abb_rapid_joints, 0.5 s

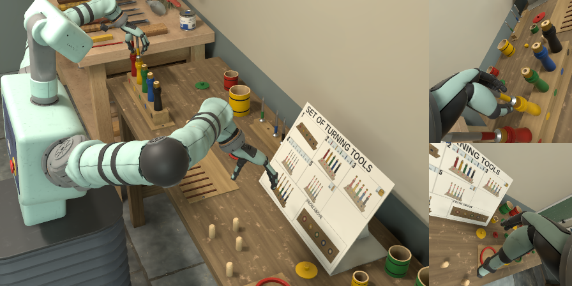R joints 133 88 -120 126 -134 92 -106, 463 -323 265, 0 0 -100, 78 -63 0, 81, tips 13 -10 103, 18 89 104, 3 90 105. L joints 23 91 -12 62 143 -79 -33, 463 615 196, 3 2 -100, -89 46 -2, 25, tips 12 -21 104, 20 -58 105, 5 -58 105. Torso joints 236. Base. Camera -66 -1263 1146, 33 74 -58, 91 -41 0
T_ROB_R: MoveAbsJ [133.1,88.4,-120.2,126.0,-133.9,92.1,-106.3], vmax, fine, tool0;
T_ROB_R: g_MoveTo 80.6;
T_ROB_R: Set_thumb [12.6,-10.4,103.3];
T_ROB_R: Set_index [17.8,89.0,104.3];
T_ROB_R: Set_middle [3.4,89.6,105.3];
T_ROB_L: MoveAbsJ [22.6,91.3,-12.1,62.0,142.6,-79.1,-33.1], vmax, fine, tool0;
T_ROB_L: g_MoveTo 24.5;
T_ROB_L: Set_thumb [12.4,-21.0,104.3];
T_ROB_L: Set_index [20.4,-57.9,105.0];
T_ROB_L: Set_middle [5.1,-58.4,105.3];
Set_torso [235.5];
Set_base [0.0,0.0,0.0];

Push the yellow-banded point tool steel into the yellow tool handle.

T_ROB_R: MoveAbsJ [133.1,88.5,-120.3,126.1,-134.0,92.1,-106.3], vmax, fine, tool0;
T_ROB_R: Set_thumb [12.6,-10.3,103.3];
T_ROB_L: MoveAbsJ [24.6,93.3,-12.0,61.7,144.1,-82.3,-30.5], vmax, fine, tool0;
T_ROB_L: Set_thumb [12.6,-20.6,104.4];
T_ROB_L: Set_index [20.0,-57.8,105.0];
T_ROB_L: Set_middle [5.2,-57.7,105.0];
